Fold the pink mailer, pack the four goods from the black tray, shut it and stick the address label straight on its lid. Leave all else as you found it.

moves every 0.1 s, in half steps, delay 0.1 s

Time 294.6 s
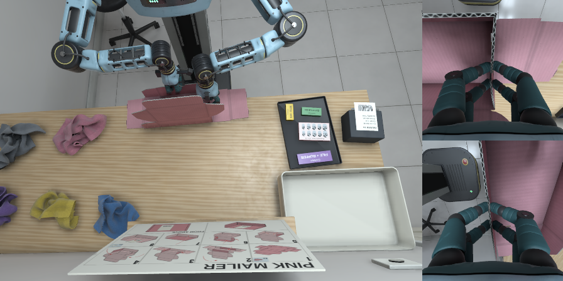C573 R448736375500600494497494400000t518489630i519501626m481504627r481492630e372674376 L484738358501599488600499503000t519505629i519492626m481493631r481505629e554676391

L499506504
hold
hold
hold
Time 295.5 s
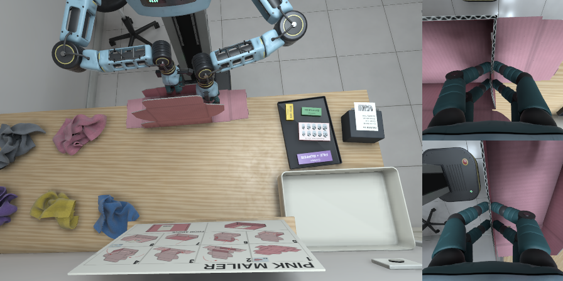C573 R448737375500600494497494400001t518487630i519504627m481507628r481490630e372674376 L483738357501599484600500502000t518505629i519492626m481493631r481505629e555676391

R499478502500498500500
R489450491502486501500
R475428477502470501500
R455430456504448500500
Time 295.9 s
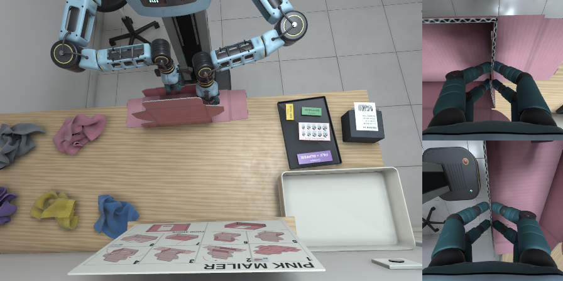C573 R447731374500600495503495400001t518487630i519504627m481507627r481489630e370672376 L483738357500598482600500502000t519505629i519492626m481493631r481505629e555677392

R440446441503430499500
R428470439496420490500t500500501i500506502m500504502r500498500
R424486443489420480500t500499501i500508503m500506503r500496501
R419498454480424468500i500509503m500507503
